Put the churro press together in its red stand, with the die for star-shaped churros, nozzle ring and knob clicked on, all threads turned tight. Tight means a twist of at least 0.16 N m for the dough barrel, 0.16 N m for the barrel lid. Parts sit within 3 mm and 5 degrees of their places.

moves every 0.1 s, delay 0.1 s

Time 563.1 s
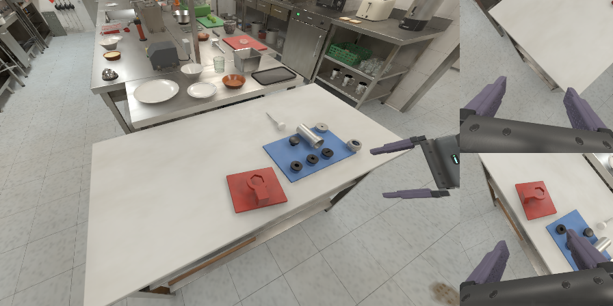C549 R586586310439574528499464593094e650558220 L370575263510584553589517457094e384530153

hold
B504499498
B515495491
B529490483
B542485476
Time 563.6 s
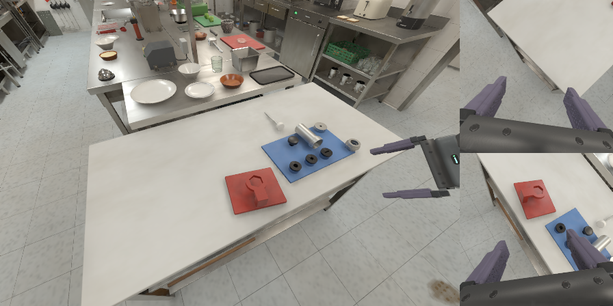C549 R586586310439574527499464593094e650558220 L370575262510584553589516457094e385529151

B550482472
B552481470
B550482471
B543484474
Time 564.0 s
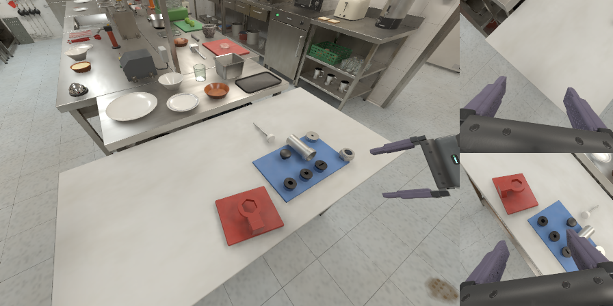C549 R586586310439574528499464593094e650558220 L370575263510584553589517457094e384530153

B533488480
B519493489
hold
hold
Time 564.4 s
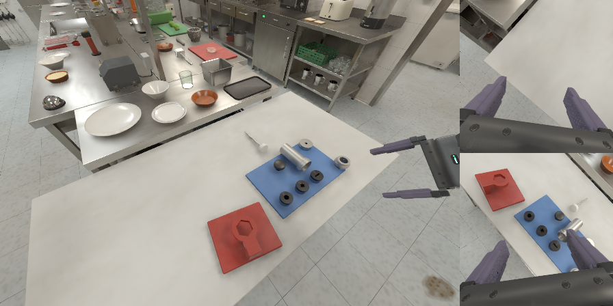C549 R586586310439574528499464593094e650558220 L370575263510584553589517457094e385530153

hold
hold
hold
hold
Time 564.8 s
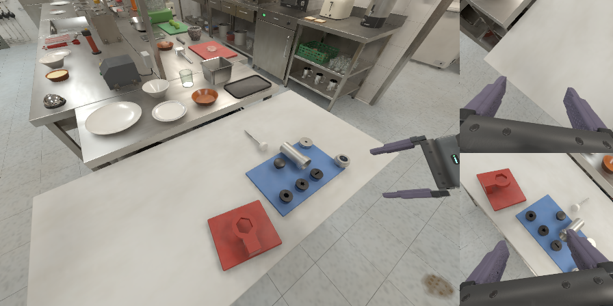C549 R586586310439574528499464593094e650558220 L370575263510584553589517457094e384530153

hold
R512507507499503501476
R526515515497507502500
R536523520495512504500
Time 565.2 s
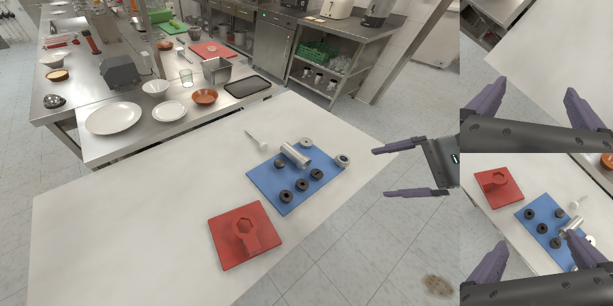C549 R590588312439574529502465594094e650558220 L370575263510584553589517457094e385530153

R542529522493517505500
R545534522492521506500e501509499
R545536522492523507500
R544537522493524509500
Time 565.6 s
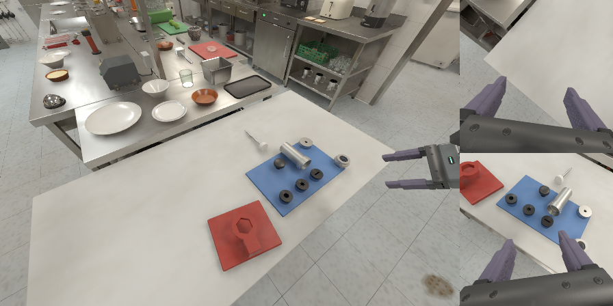C549 R610603323441572538534479592070e650560220 L370575263510584553589516457094e384530153

R543538522494525510500
R542539521495524510500
R540539522496522509500e502520505
R534536522497518507500e501520510
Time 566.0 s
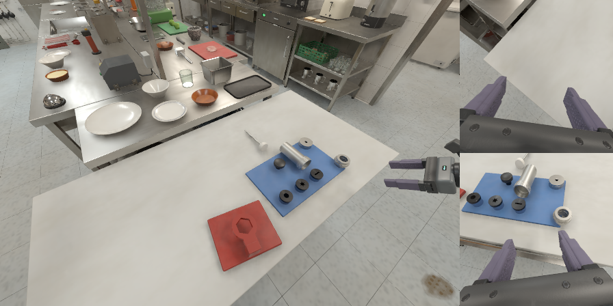C549 R629621333447567552566494575070e651567221 L370575263510584553589516457094e384530153

R526532521498514506500e500518512
R515525518499509504500e500512512
R505516514500505502500
R500507508
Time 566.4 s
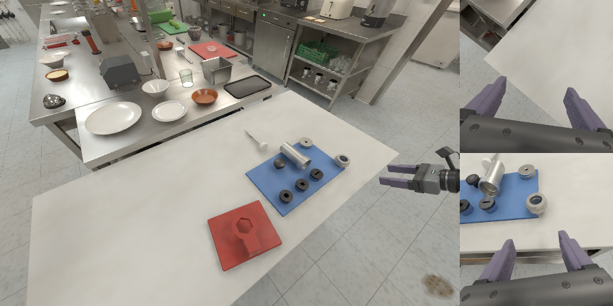C549 R636631340450565558576501565070e651573226 L370575263510584553589516457094e384530153

R500502502500502500500
R500500500500501500500
hold
R499500502
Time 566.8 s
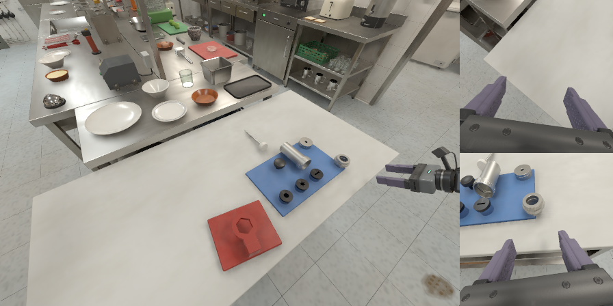C549 R636632341451564558577501564070e651573227 L370575263510584553589516457094e384530153

R492503510
R484507520
R479508525
R479508526
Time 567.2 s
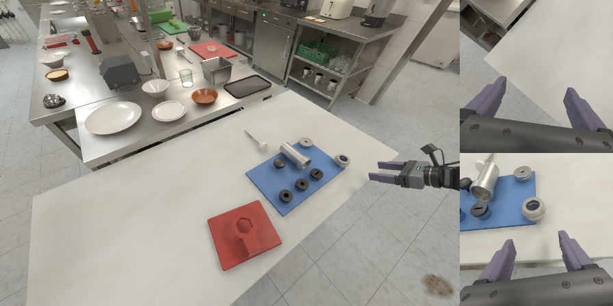C549 R631634347451564558577501564070e651574231 L370575263510584553589516457094e384530153

R479509526e497506523
R479509526
R479508526
R479508525
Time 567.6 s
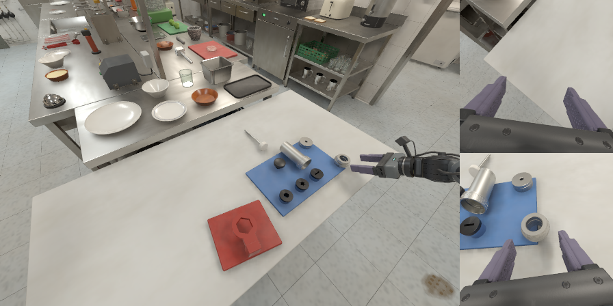C549 R621638360450564558577501564070e650575244 L370575263510584553589516457094e385529153

R483507521
R488505515
R494503507
R498500502
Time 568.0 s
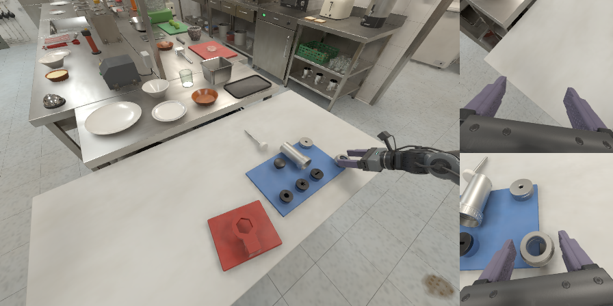C549 R615641367451564558577501564070e649575252 L370575263510584553589517457094e385529153

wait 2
R500500500500500500460
R500500500500500500460
R500500500500500500460
hold
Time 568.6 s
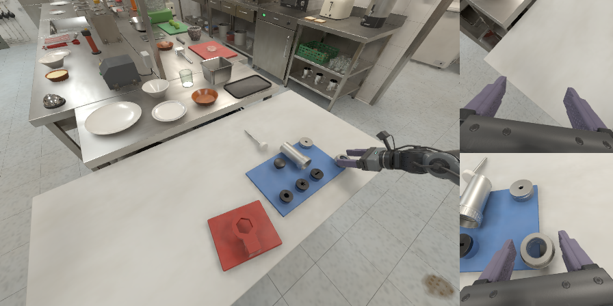C549 R615640367451564558577501564068e649575252 L370575263510584553589516457094e385529153

R500500500500500500460
R500500500500500500460
R500498500500500500490
R497486498500497500490
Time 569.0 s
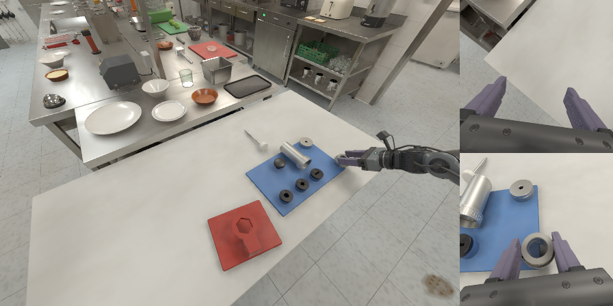C549 R615640367451564558577501564050e649575252 L370575263510584553589516457094e385529153

R491472494501494500490
R478466486500489500500e500500493
R464468478500485500500e502501496
R455473474500481500500e500499500
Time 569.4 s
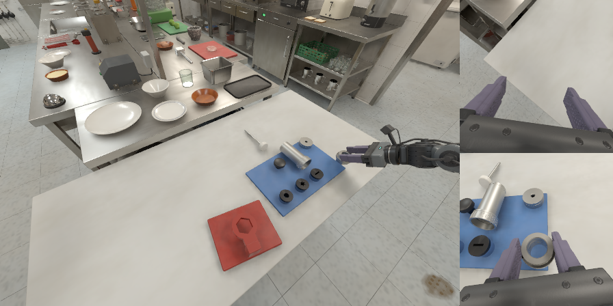C549 R610631363446564554570500571050e649574250 L370575263510584553589516457094e384529153

R452479470500479500500
R451483469500477500500
R450486468500475500500
R450488468500473501500
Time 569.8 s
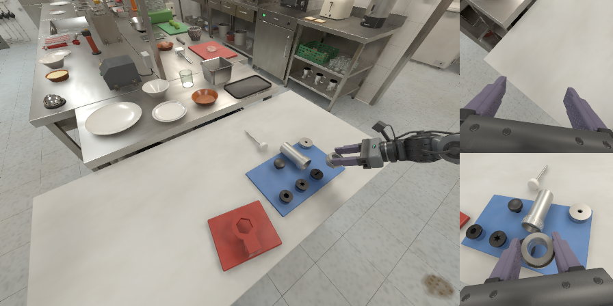C549 R587620349431565532542499591050e649573252 L370575263510584553589516457094e384530153

R450490467499472501500
R450490466499472500500e490499528
R451491466500471500500
R451492466500471500500
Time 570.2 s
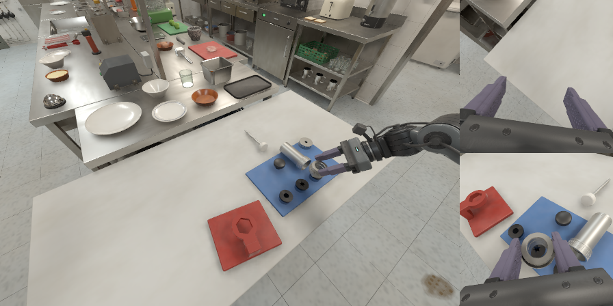C549 R565616334424565501501500600050e645571263 L370575263510584553589516457094e384530153

R452494466500471500500
R453495466500471500500
R453495467499472500500
R453496467499473501500
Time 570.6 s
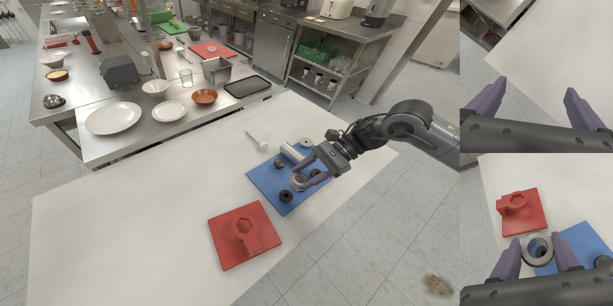C549 R547613321429565472463500593050e639569276 L370575263510584553589516457094e384530153

R454498468500475501500
R455500468500477500500e464492537
R456503469500478500500
R459507472500481500500
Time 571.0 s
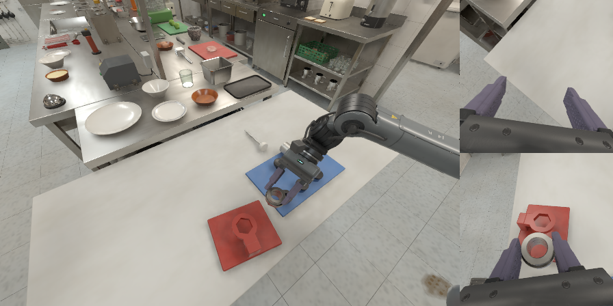C549 R524613304447565445428500569050e619566297 L370575263510584553589516457094e384530153

R463511475500484500500
R472515481500488501500
R481519487500492500500
R491517493500495500500
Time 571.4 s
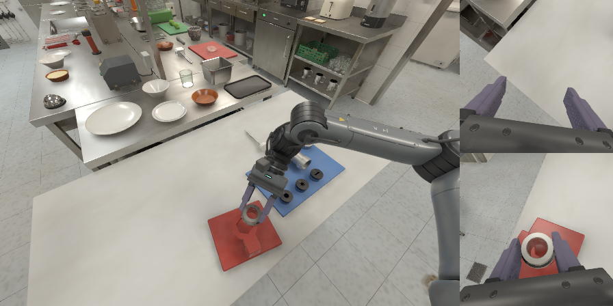C549 R510619294461564434414500551050e605567307 L370575263510584553589517457094e385530153

R497513497500497500500
R499507500
hold
hold
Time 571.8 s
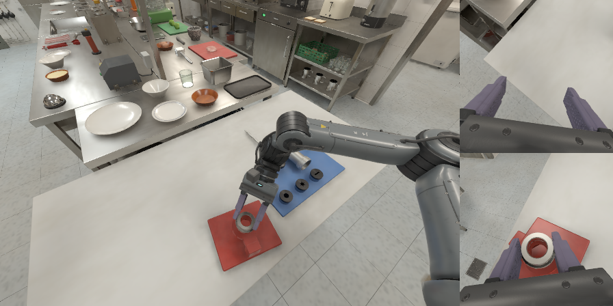C549 R508624293464565433412500547050e602568308 L370575263510584553589516457094e384530153

hold
R500502500500500498500
R500503501500500496500
R499503501499500496500
R499503501499500496500
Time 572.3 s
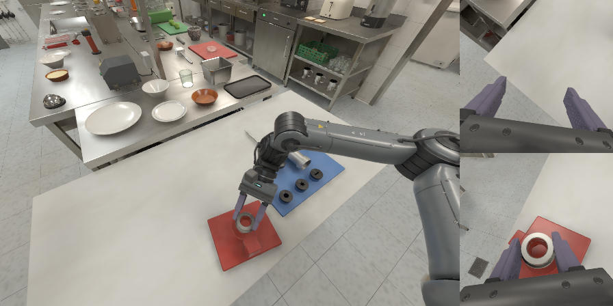C549 R508624293466566433412504547050e600568309 L370575263510584553589516457094e384530153

R500503500500500497500
R500503500500500498500
R499503500
R497502501500500501500
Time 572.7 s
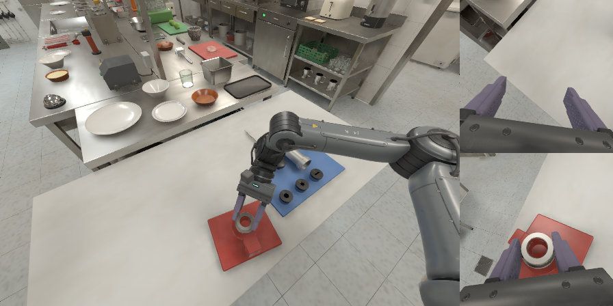C549 R507626293469567432412507547050e598568310 L370575263510584553589516457094e384530153

R498501501501498504500
R501501500501498505500
R502502500501501505500
R502502500500504504500
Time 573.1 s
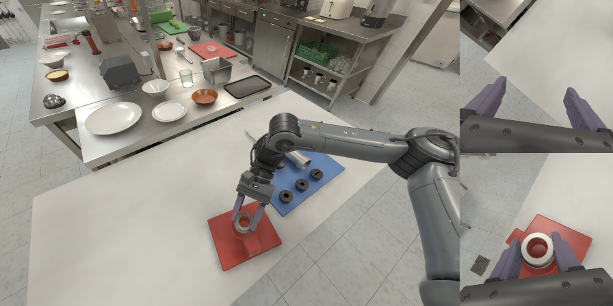C549 R507627293466565432411502546050e601569309 L370575263510584553589516457094e384530153

R502503500500502502500
R501504500500499500500
R501505500
R501504500
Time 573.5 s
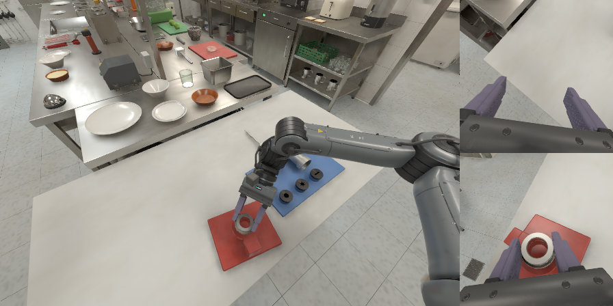C549 R508628293464565433412500548050e602570308 L370575263510584553589517457094e384530153

R501503500
hold
hold
R501501500500500500520
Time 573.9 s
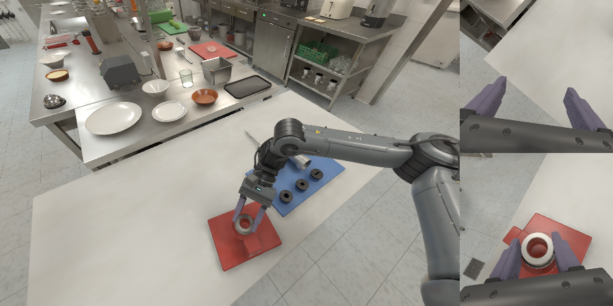C549 R508629293463564433412500548050e602571308 L370575263510584553589516457094e384530153

hold
hold
hold
hold
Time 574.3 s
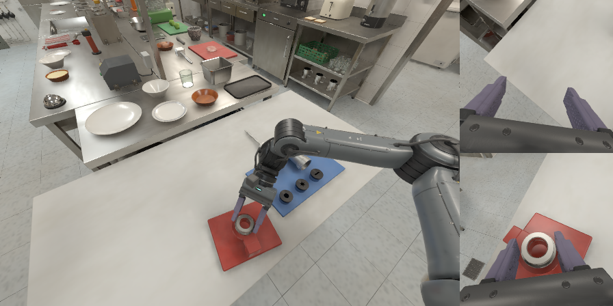C549 R508629293463564433412500548070e602571308 L370575263510584553589516457094e384530153

hold
R501498501
R506488504500504500500
R515479509500510500500
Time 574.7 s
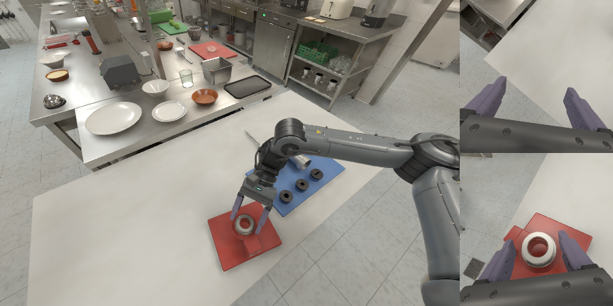C549 R509627294462564434413500550070e604570307 L370575263510584553589517457094e385530153

R531483519500522500500
R544492528500534500500
R549498531500542500500
R548501532500545500500
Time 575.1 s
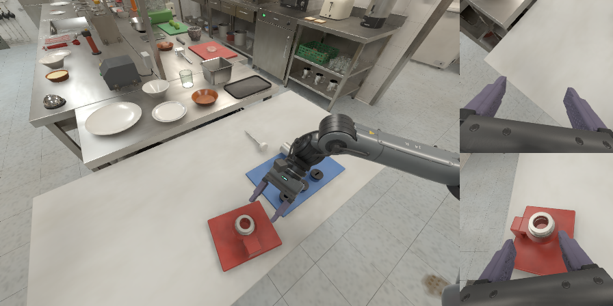C549 R526622305436565459446500584070e631571286 L370575263510584554589516457094e384530153

R547503533499546500500
R547504534500547501500e536499425
R550505535500547501500e527501430
R552506534500545501500e518501439
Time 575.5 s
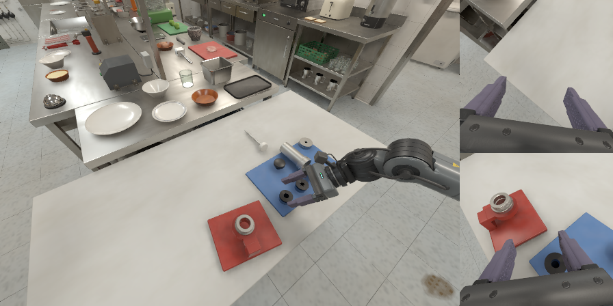C549 R544624318424564504505500600070e646570261 L370575263510584554589516457094e384530153

R551510532500539500500e510499454
R544512529500531500500e505501471
R530513522501520500500e501502485
R516513514501511499500
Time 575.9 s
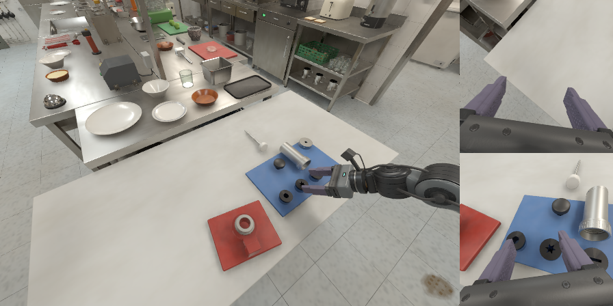C549 R566629332437564544558500582070e651570240 L370576263510584553589516457094e384530153

R507509506500505499500
hold
hold
R500500500
R499502501
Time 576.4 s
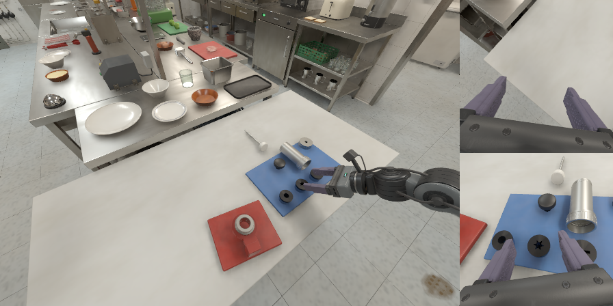C549 R568631334439564547561500579070e651570240 L370575263510584553589516457094e384530153

R495513504
R492524507
R491524507
R493519505500501500500
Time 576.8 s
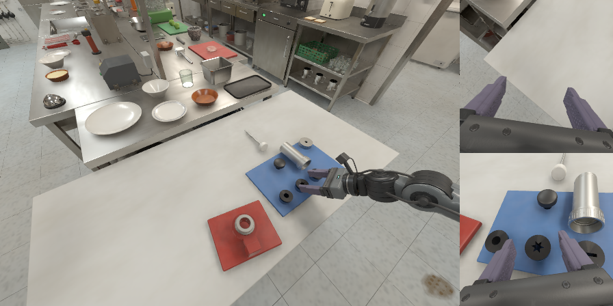C549 R565638336439564547561500579070e650570244 L370575263510584553589516457094e384530153

R497510502
hold
hold
R500500500
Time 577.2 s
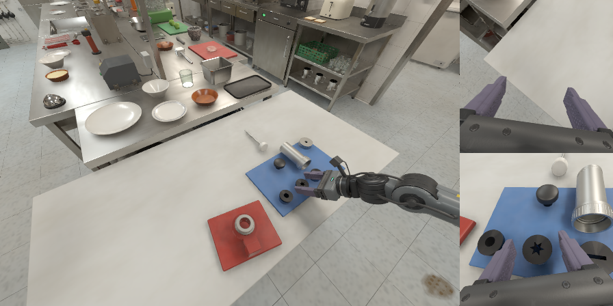C549 R564641337440564547562500579070e650571248 L370575263510584553589516457094e384530153

R500500500500500500460
R500500500500500500460
R500500500500500500460
R500500500500500500460
R500500500500500500460
